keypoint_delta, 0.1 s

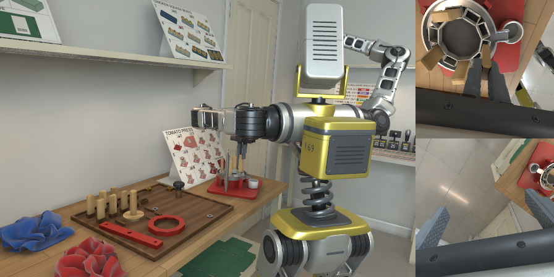R 502 4 1338, 0 100 0, -97 0 -26, 110. L 176 353 1375, 0 100 0, 81 0 -59, 11. Base. Camera 522, 1 20 98, 100 -4 0

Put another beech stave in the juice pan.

L501508501490499506508499494 B500500500
